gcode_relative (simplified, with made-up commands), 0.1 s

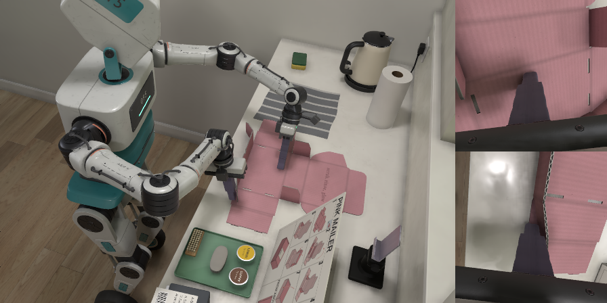R 457 -83 26, 21 2 -98, 97 -7 21, 0. L 598 100 16, -2 -43 -90, -8 -90 43, 0. Base. Camera 586 -985 1179, -12 68 -72, 98 21 4

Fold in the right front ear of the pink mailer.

T1 G91 G1 X13.5 Y5.9 Z-0.1 A1.4 B2.2 C0.4 S0.0
